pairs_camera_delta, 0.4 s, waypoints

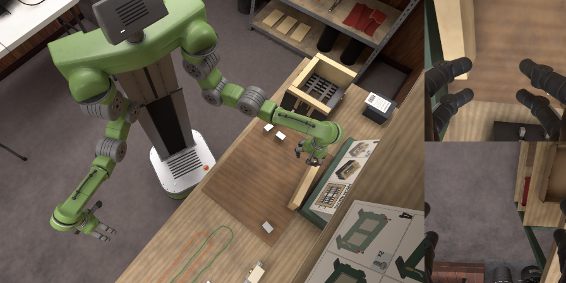R -481 351 1116, 3 40 92, 82 51 -25, 126, tips 18 -74 147, 18 74 147, -18 74 147, -18 -74 147. L 421 67 1176, 2 39 92, -83 -50 23, 47, tips 18 31 146, 18 -31 147, -18 -32 146, -18 32 146. Base. Camera 1305, -3 -40 -92

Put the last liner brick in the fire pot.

R: position x=+0 y=+0 z=+0 | L: position x=+8 y=+102 z=-14 rotation rx=-0.5 ry=+0.3 rz=-0.4 grip=-1 thumb thumb_x=+0 thumb_y=+1 thumb_z=+0 index index_x=+0 index_y=+0 index_z=+0 middle middle_x=+0 middle_y=+0 middle_z=+0 ring ring_x=+0 ring_y=+1 ring_z=+0 | base forward=+0 left=+0 turn_left=+0.0
